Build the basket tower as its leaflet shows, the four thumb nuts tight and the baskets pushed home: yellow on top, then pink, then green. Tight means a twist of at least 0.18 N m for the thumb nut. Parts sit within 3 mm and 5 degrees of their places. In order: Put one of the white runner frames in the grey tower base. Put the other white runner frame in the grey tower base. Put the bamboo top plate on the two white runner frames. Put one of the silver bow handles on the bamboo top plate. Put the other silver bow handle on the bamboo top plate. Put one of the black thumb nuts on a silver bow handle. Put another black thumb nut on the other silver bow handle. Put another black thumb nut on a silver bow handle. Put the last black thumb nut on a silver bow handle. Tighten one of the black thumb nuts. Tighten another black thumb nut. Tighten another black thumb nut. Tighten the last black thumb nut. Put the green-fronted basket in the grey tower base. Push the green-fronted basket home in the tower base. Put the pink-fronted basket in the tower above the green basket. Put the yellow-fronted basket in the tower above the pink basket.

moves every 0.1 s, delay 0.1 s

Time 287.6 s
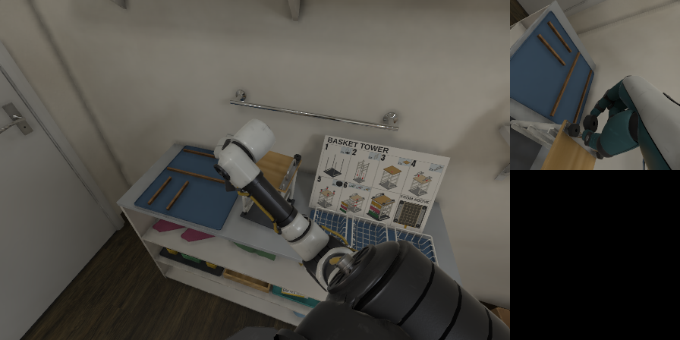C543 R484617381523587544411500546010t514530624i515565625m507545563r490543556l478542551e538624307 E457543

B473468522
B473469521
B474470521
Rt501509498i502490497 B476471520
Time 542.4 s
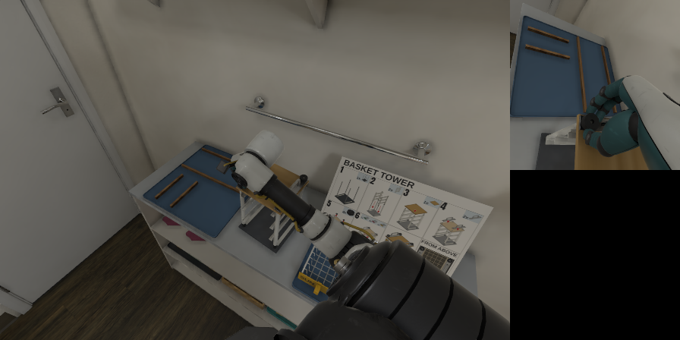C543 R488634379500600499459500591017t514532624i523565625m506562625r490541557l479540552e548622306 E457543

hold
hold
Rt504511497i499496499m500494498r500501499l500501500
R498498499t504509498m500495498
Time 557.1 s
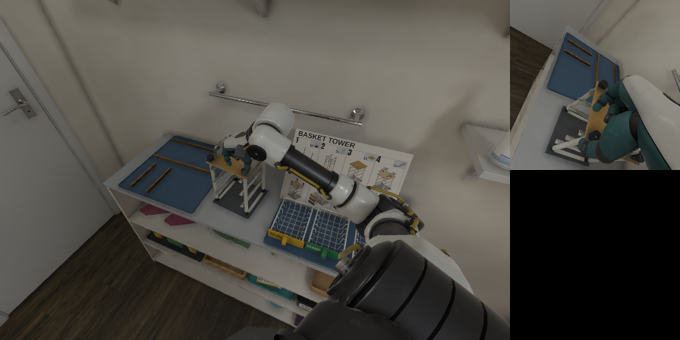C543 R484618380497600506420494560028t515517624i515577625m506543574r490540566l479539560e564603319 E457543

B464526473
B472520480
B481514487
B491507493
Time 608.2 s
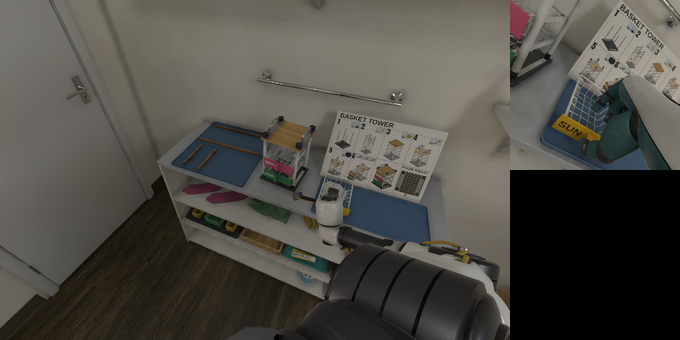C543 R567673393514594532539465585028t515517625i515576626m506544574r490540566l479539559e586604292 E457543

R512500499499500499500
hold
hold
hold
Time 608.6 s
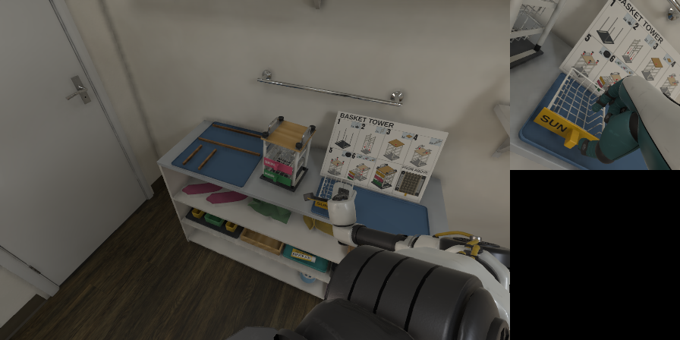C543 R573674393514594531539466586028t515517625i515576626m506544574r490540566l479539559e589599293 E457543

hold
hold
R498499501
hold
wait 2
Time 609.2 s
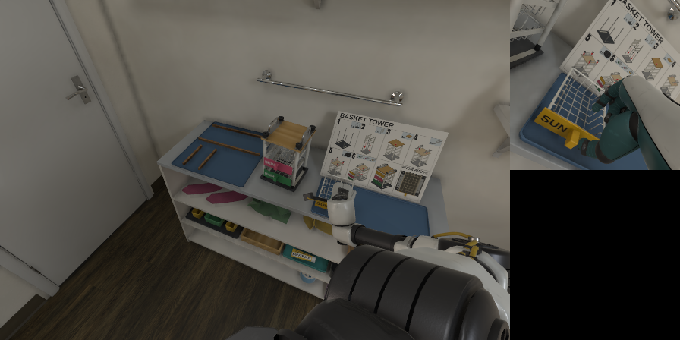C543 R573675393514594531539466586028t515517625i515576626m506544574r490540566l479539559e588600293 E457543

R499502500
R499506500
R499511500
R499515500
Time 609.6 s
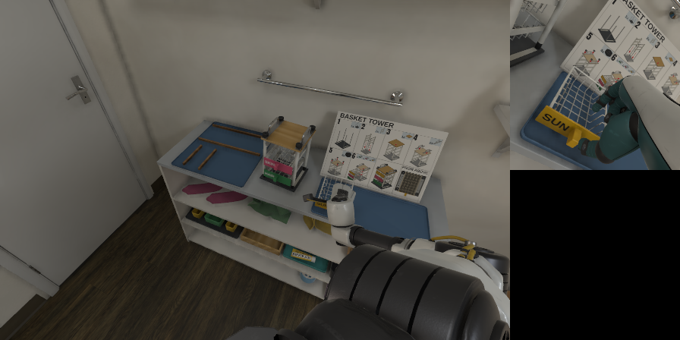C543 R573677393515594531539466586028t515517625i515576626m506544574r490540566l479539559e587602292 E457543

R499518499
R498517499
R498512499
R498508500
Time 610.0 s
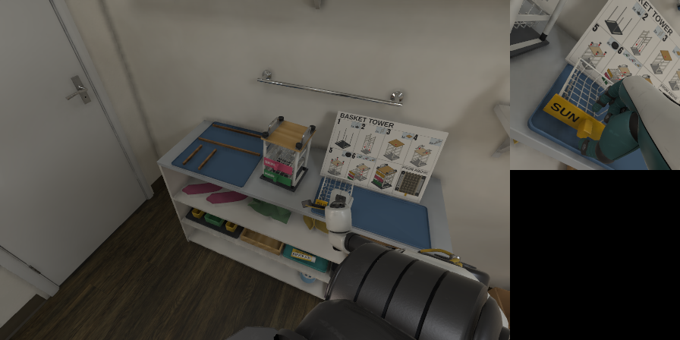C543 R573684393514594531539466586028t515517625i515576626m506544574r490540566l479539559e582609290 E457543

hold
hold
hold
Rt500508500i500494500
Rt500514500i500487500
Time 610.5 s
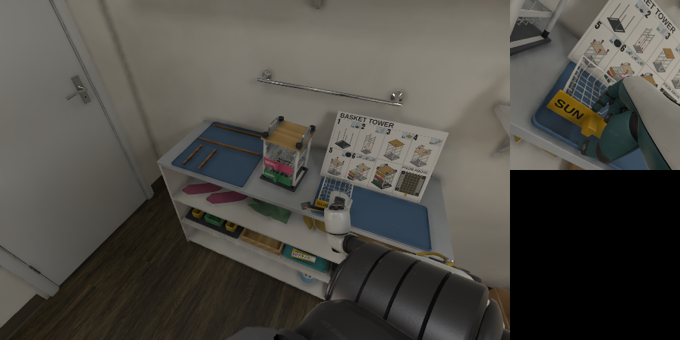C543 R573686393515594531539466586027t515517625i515576626m506544574r490540566l479539559e580612290 E457543

Rt500513500
Rt500502499i500497499
Rt501506498i501494498m500500499r500500499l500500499
Rt501512496i502488496m500500497r500500497l500500497
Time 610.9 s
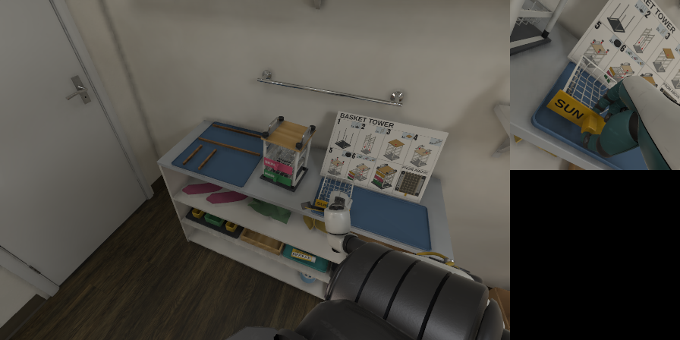C543 R573686393514594531539466586014t515526625i515567626m506544574r490540566l479539559e580611290 E457543

Rt501516495i502484495
Rm500500497r500500497
R499498499t501516496m500500497r500500497l501501498
Ri502484496m500500497l501501498
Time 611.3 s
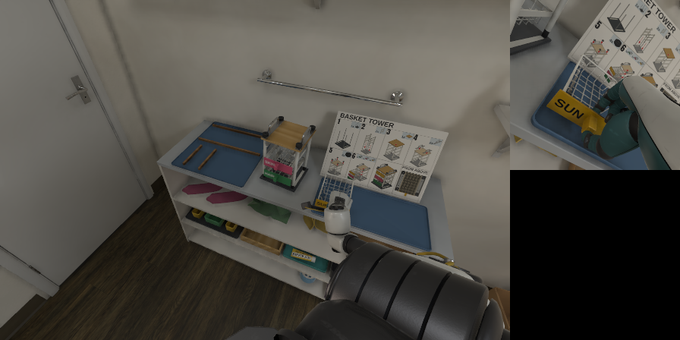C543 R573686393514594531539466586012t515528624i515566625m506544571r490540563l479540556e580611290 E457543

Rm500500497r500500497l501501498
Rm500500497r500500497l500500498
hold
Rm500500497r500501497l500500498
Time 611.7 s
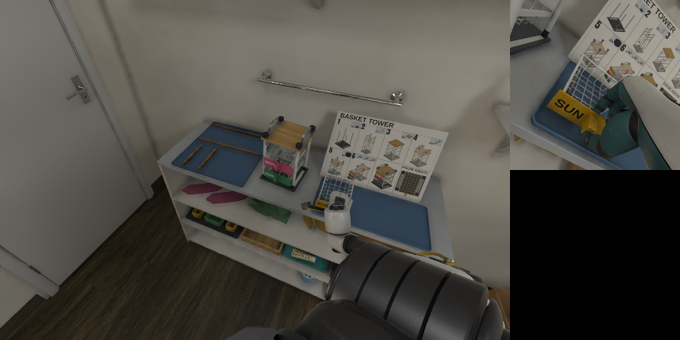C543 R573686393514594531539466586012t515528624i515566625m507544566r490540559l479540553e580611290 E457543

hold
Rm500500497l500501498
R499497500
Rm500501498r499501499
hold
R499498500
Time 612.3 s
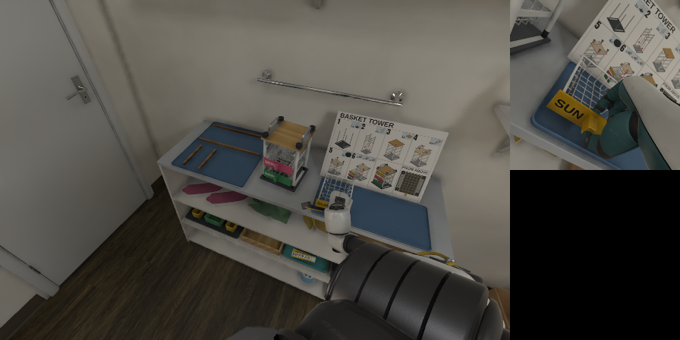C543 R573686393514594531539466586012t515528624i515566625m507545563r490541556l478541551e580611290 E457543

Rr500502499
hold
R499496500
R498493500
R498487499
R498481497
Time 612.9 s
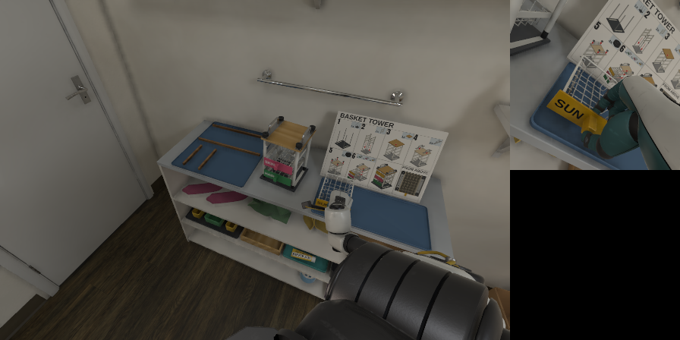C543 R573685393514594531539466586013t515528624i515566625m507545562r490543556l478541551e581611290 E457543

R497476492
R493474485
R486477477
R479480471501501500500
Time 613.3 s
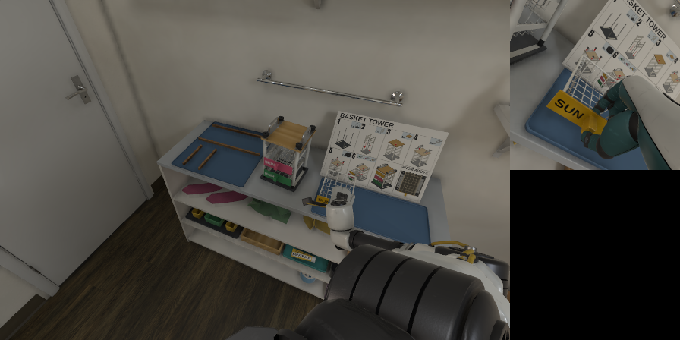C543 R572677390514594531539466586012t515528624i515566625m507545562r490543556l478541551e588602291 E457543

R473484469501502500500
R467487470501502500500
R461489472500502500500
R457490474500502500500
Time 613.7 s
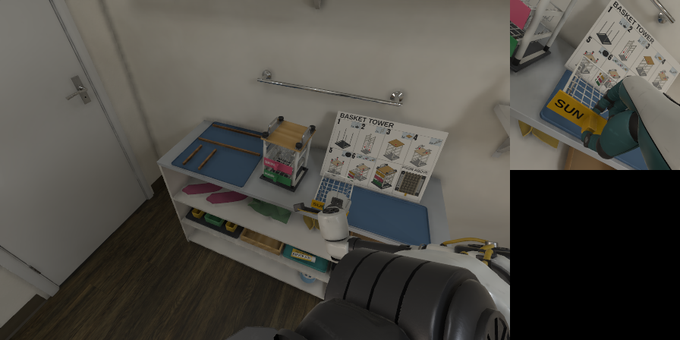C543 R562670378515594532541465584012t515528624i515566625m507545562r490543556l478541551e592598288 E457543

R456491476
R456490477500501500500
R456487479500501500500
R456484483500502500500
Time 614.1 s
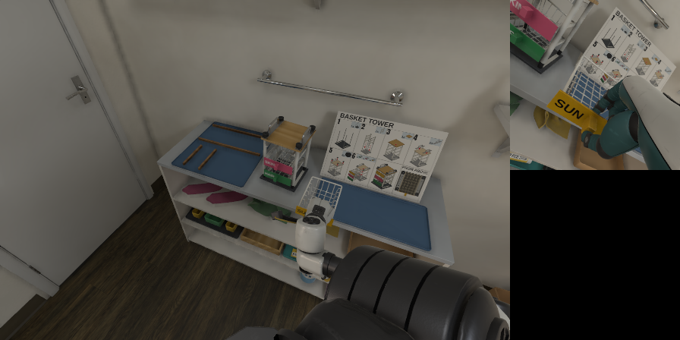C543 R545667368515594531542465584012t515528624i515566625m507545562r490543556l478541551e583614276 E457543

R457483489500502500500
R457482496499502500500
R457481504499502500500
R456481511499502500500
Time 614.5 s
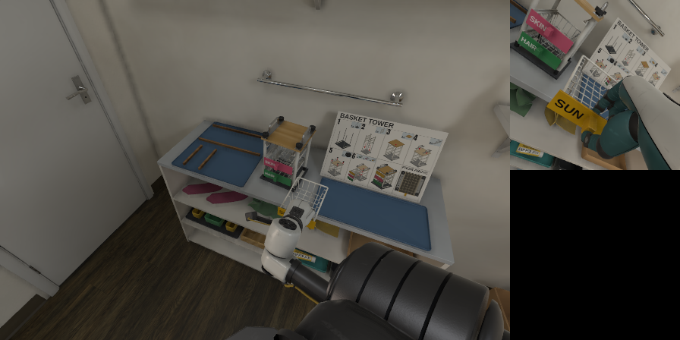C543 R528660364516594530545466582012t515528624i515566625m507545562r490543556l478541551e563629269 E457543

R457481518500502500500
R459480525
R462480529500501500500
R465479533
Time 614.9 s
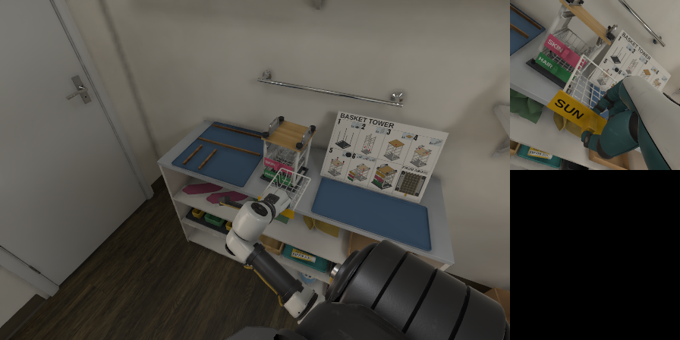C543 R511653370517594529547466581012t515528624i515566625m507545562r490543556l478541551e539636274 E457543

R470479533500501500500
R475480530
R481483524
R488488516501500500500
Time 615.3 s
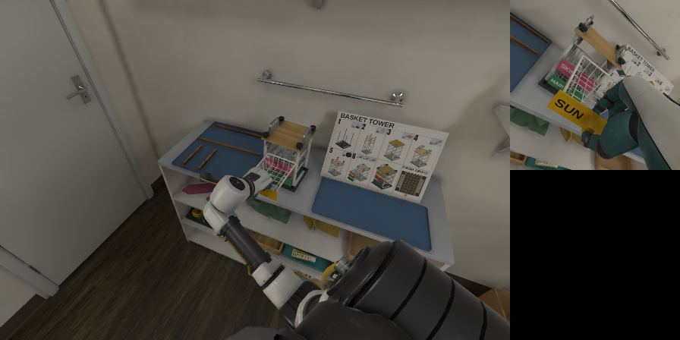C543 R499645384517594528548467581012t515528624i515566625m507545562r490543556l478541551e523634287 E457543

R494492508
R498495502
hold
hold
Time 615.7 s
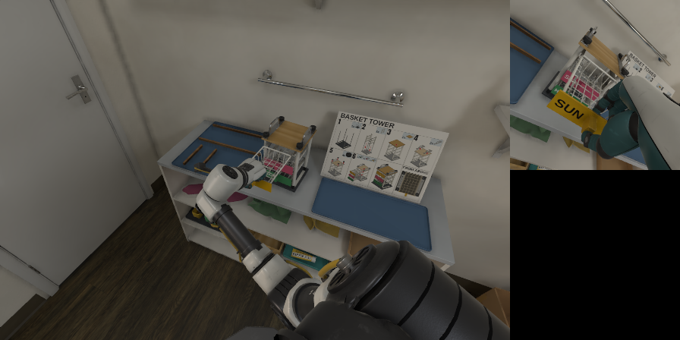C543 R496642388517594529548466581012t515528624i515566625m507545562r490543556l478541551e519632292 E457543

hold
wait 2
R500499498
hold
hold
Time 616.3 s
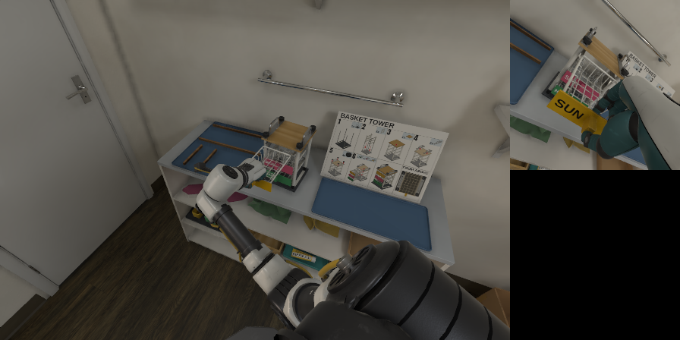C543 R496643388517594529548466581012t515528624i515566625m507545562r490543556l478541551e519632292 E457543

hold
R502498501
R504498505
R507498510
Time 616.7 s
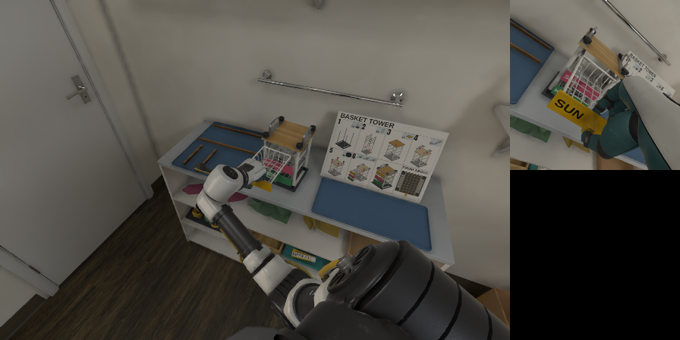C543 R496643389517594529548466581012t515528624i515566625m507545562r490543556l478541551e519632292 E457543

R508498513
R507498511500500500500
R505498507
R502498503500500500500
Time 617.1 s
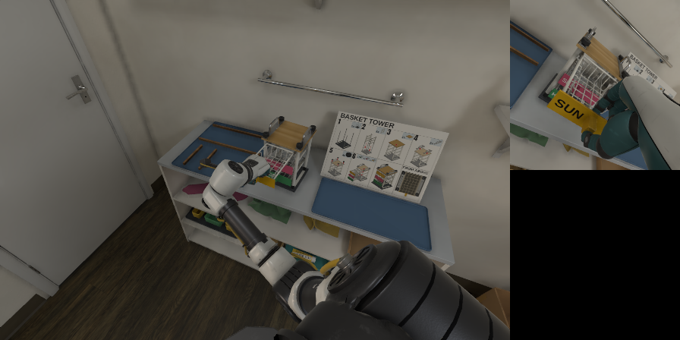C543 R499643393517594529548466581012t515528624i515566625m507545562r490543556l478541551e522630296 E457543

hold
hold
hold
R500498499
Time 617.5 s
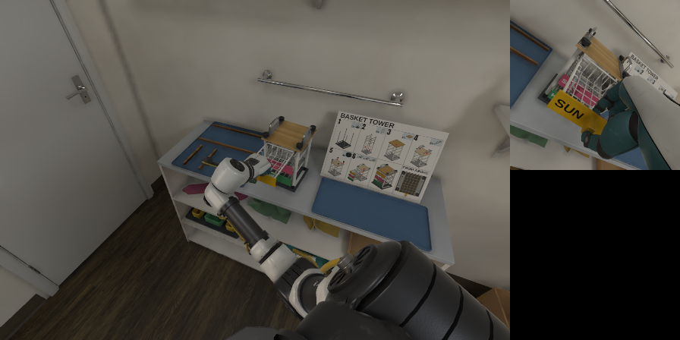C543 R500643395517594528548467581012t515528624i515566625m507545562r490543556l478541551e522630297 E457543

R501498501
R502498503
R503497504
R503498503
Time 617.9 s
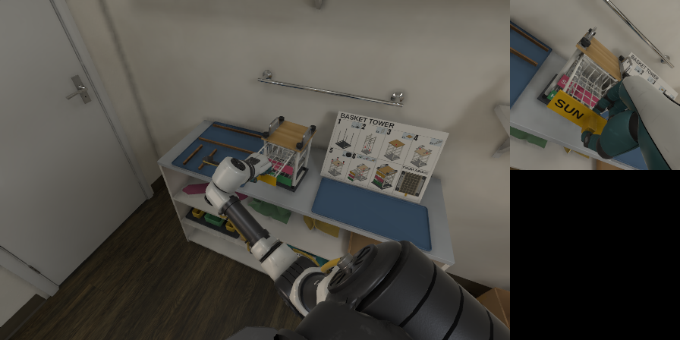C543 R500643396517594528548467581012t515528624i515566625m507545562r490543556l478541551e523630298 E457543

R503498503
R502498504
R502497504
R502498504
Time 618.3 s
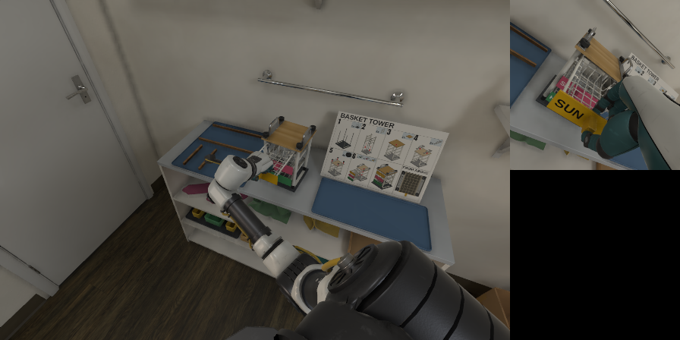C543 R501643398517594528548467581012t515528624i515566625m507545562r490543556l478541551e523629299 E457543

R502498503500500501500
R502498502
hold
hold
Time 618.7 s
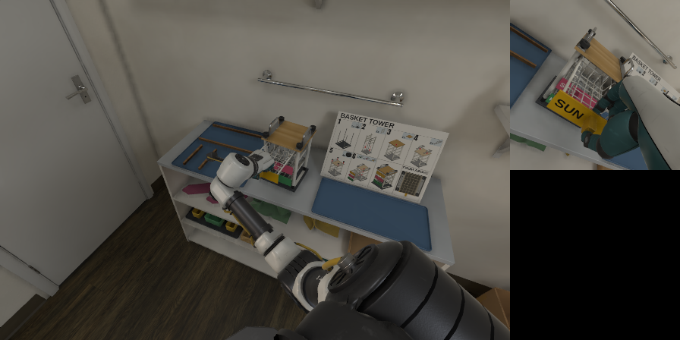C543 R502643399516595528549468581012t515528624i515566625m507545562r490543556l478541551e524628300 E457543

hold
R500499499
R500501499
R502503501499500500500
R503504503498500500500
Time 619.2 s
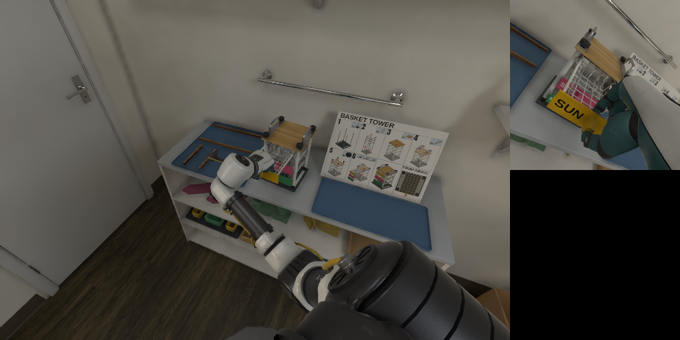C543 R503644400516595528549468581012t515528624i515566625m507545562r490543556l478541551e525628301 E457543

R505502507
R506499509
R505498509
R504498506
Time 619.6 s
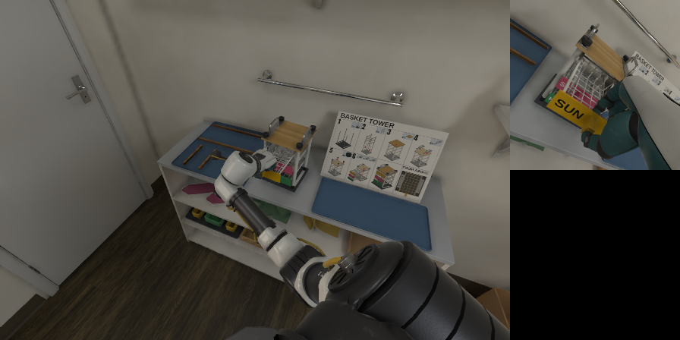C543 R505645403516595526549469582012t515528624i515566625m507545562r490543556l478541551e526627303 E457543

hold
hold
hold
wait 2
R502498503
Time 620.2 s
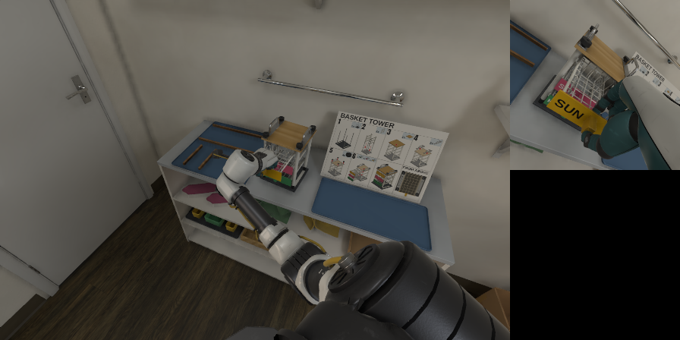C543 R506645404516595526549469582012t515528624i515566625m507545562r490543556l478541551e526626304 E457543

R505498509
R509498516
R513499521501500500500
R515500523501500499500
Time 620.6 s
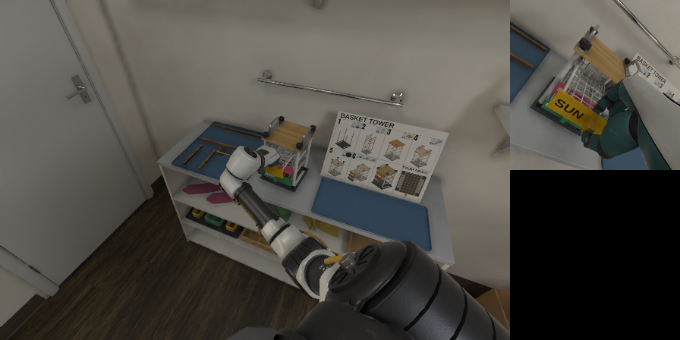C543 R508646409516595526549469582012t515528624i515565625m507545562r490543556l478541551e527625307 E457543

R515500524501500499500
R513499522
R512498520
R510498516501500500500
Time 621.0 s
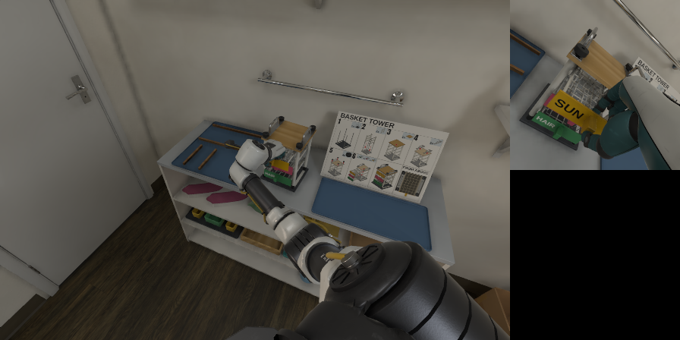C543 R514646419517595527548468582012t515528624i515565625m507545562r490543556l478541551e528621312 E457543

R508497513
R506497509
R504498505t501512497i502488496
R502498501t500504499i500496499
